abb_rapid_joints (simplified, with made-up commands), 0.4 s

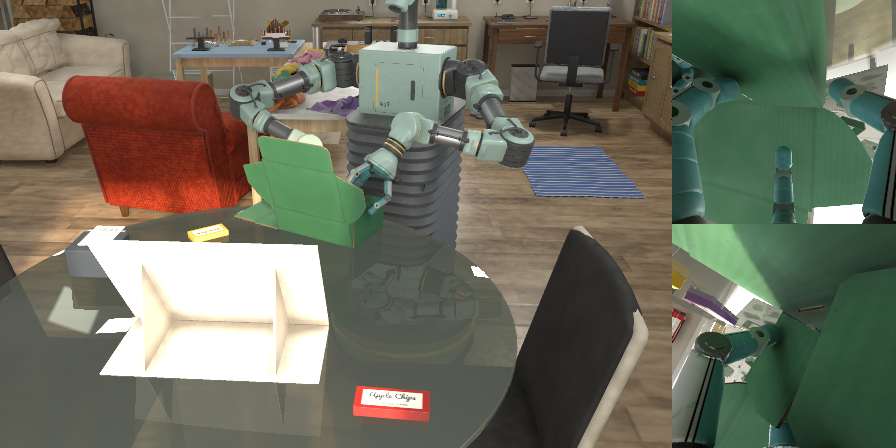R joints 81 38 -110 117 41 -84 33, 584 -152 33, 78 5 -63, -6 100 0, 0, tips 0 -12 145, 6 3 146, -5 1 145. L joints 68 37 -72 118 69 -82 20, 565 64 116, 59 -38 -71, 4 89 -45, 85, tips 0 51 147, 44 -25 147, -43 -26 147. Torso joints 266. Base. Camera 2006 712 762, -82 -40 -41, -44 90 -2
T_ROB_R: MoveAbsJ [80.7,38.0,-109.6,117.0,40.8,-83.7,33.0], v10, fine, tool0;
T_ROB_R: g_MoveTo 0.0;
T_ROB_R: Set_thumb [0.0,-12.3,145.4];
T_ROB_R: Set_index [5.6,2.7,145.5];
T_ROB_R: Set_middle [-5.0,1.2,145.4];
T_ROB_L: MoveAbsJ [68.4,37.1,-72.0,117.8,68.8,-81.9,19.6], v10, fine, tool0;
T_ROB_L: g_MoveTo 84.8;
T_ROB_L: Set_thumb [0.0,50.6,146.7];
T_ROB_L: Set_index [43.8,-24.9,146.7];
T_ROB_L: Set_middle [-43.3,-25.6,146.8];
Set_torso [265.9];
Set_base [0.0,0.0,0.0];

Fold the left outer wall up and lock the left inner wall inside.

T_ROB_R: MoveAbsJ [79.5,38.2,-110.0,117.6,39.1,-83.9,33.6], v30, fine, tool0;
T_ROB_R: g_MoveTo 2.8;
T_ROB_R: Set_thumb [0.0,0.8,138.5];
T_ROB_R: Set_index [-11.2,-6.4,133.6];
T_ROB_R: Set_middle [12.8,-6.7,133.1];
T_ROB_L: MoveAbsJ [68.4,37.0,-72.0,117.7,68.6,-81.9,19.6], v10, fine, tool0;
T_ROB_L: g_MoveTo 85.1;
T_ROB_L: Set_thumb [0.0,51.2,146.6];
T_ROB_L: Set_index [44.2,-24.6,146.9];
T_ROB_L: Set_middle [-43.0,-25.5,146.9];
Set_base [0.1,0.0,0.0];
